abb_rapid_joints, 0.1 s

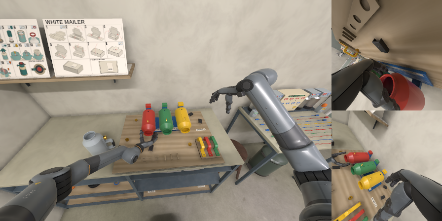R joints 22 54 1 109 63 -85 1, 588 -342 408, 0 1 -100, 91 41 0, 88, tips 17 -6 124, 28 99 125, 6 99 125, -17 99 122. L joints 40 33 -77 53 -115 -24 62, 664 82 106, 100 -4 8, -1 84 54, 92, tips 17 6 124, 29 -101 125, 6 -105 125, -17 -99 121. Torso joints 852. Base. Head -5 41. Camera 134 -7 794, 75 -6 -66, -9 -100 0
T_ROB_R: MoveAbsJ [22.4,53.6,0.9,109.2,63.4,-85.0,0.6], vmax, fine, tool0;
T_ROB_R: g_MoveTo 87.9;
T_ROB_R: Set_thumb [16.5,-5.7,123.9];
T_ROB_R: Set_index [28.3,98.6,124.8];
T_ROB_R: Set_middle [5.6,98.7,124.6];
T_ROB_R: Set_ring [-17.2,98.5,121.5];
T_ROB_L: MoveAbsJ [40.1,32.9,-76.6,53.1,-115.3,-24.4,61.8], vmax, fine, tool0;
T_ROB_L: g_MoveTo 92.4;
T_ROB_L: Set_thumb [16.8,6.3,123.6];
T_ROB_L: Set_index [28.5,-100.8,124.6];
T_ROB_L: Set_middle [5.6,-104.5,124.6];
T_ROB_L: Set_ring [-17.2,-98.6,121.2];
Set_torso [851.6];
Set_base [0.0,0.0,0.0];
Set_head [-4.9,41.3];

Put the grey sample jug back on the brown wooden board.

T_ROB_R: g_MoveTo 88.2;
T_ROB_R: Set_thumb [16.6,-6.2,123.9];
T_ROB_R: Set_index [28.6,98.6,124.8];
T_ROB_R: Set_middle [5.6,99.2,124.5];
T_ROB_R: Set_ring [-17.0,98.7,121.5];
T_ROB_L: g_MoveTo 88.2;
T_ROB_L: Set_thumb [16.9,4.9,123.5];
T_ROB_L: Set_index [28.5,-98.8,124.6];
T_ROB_L: Set_middle [5.6,-99.8,124.4];
T_ROB_L: Set_ring [-17.0,-98.9,121.2];
Set_head [-4.8,41.3];
